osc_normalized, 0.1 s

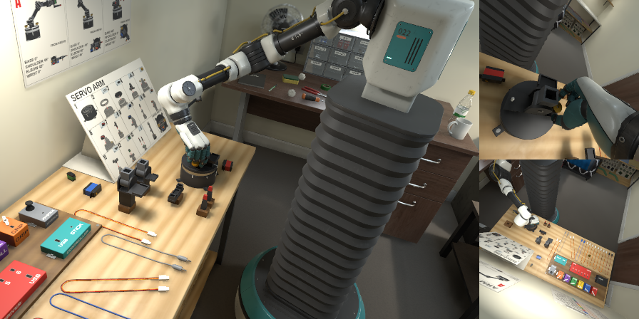R 298 -449 96, 0 1 -100, 5 100 1, 15, tips 11 26 125, 20 67 126, 7 45 69, -10 41 61, -21 40 56. Base. Camera 1099 76 758, -76 -35 -55, -51 84 17

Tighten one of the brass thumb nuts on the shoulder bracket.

[0.000, 0.000, 0.000, 0.000, 0.000, 0.000, 0.90, -0.007, 0.014, 0.000, 0.010, -0.017, -0.003, 0.000, 0.000, 0.000, 0.000, 0.000, 0.000, 0.000, 0.000, 0.000, 0.000, 0.000, 0.000]
